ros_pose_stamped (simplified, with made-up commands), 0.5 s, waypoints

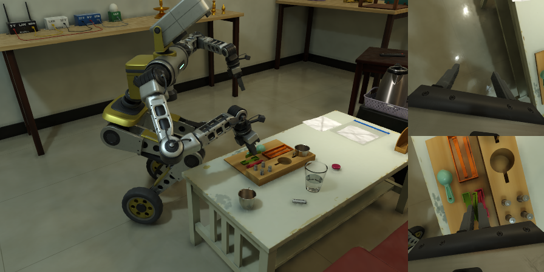R 450 -189 72, 31 26 -92, 65 -76 0, 10. L 356 329 173, 34 0 -94, 23 -97 8, 74. Base. Camera 491 -1382 780, -18 86 -47, 98 19 -3
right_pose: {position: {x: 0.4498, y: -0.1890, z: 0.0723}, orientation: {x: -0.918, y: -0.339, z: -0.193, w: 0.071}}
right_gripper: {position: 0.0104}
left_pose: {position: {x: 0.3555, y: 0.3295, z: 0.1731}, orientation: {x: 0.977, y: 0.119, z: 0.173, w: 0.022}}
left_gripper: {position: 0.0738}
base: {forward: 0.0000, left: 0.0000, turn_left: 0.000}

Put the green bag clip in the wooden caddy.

right_pose: {position: {x: 0.4370, y: -0.1641, z: 0.0433}, orientation: {x: -0.909, y: -0.362, z: -0.192, w: 0.076}}
right_gripper: {position: 0.0076}
